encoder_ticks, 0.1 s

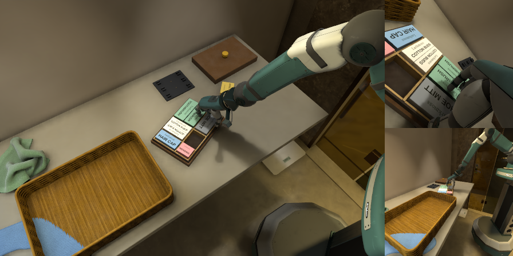R joints 7 51 101 -9 -1, 660 -61 875, 1 -1 -100, 99 -11 1, 40, tips 15 9 125, 15 84 126, 6 43 70. Torso joints 706. Base. Camera 433 478 1704, 26 -48 -84, -88 -48 0
2130,2623,3196,1947,2039,40,15,9,125,15,84,126,6,43,70,706,0,0,2048

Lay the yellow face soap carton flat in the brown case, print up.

2130,2623,3196,1947,2038,39,15,9,125,15,85,126,6,43,73,706,0,0,2048
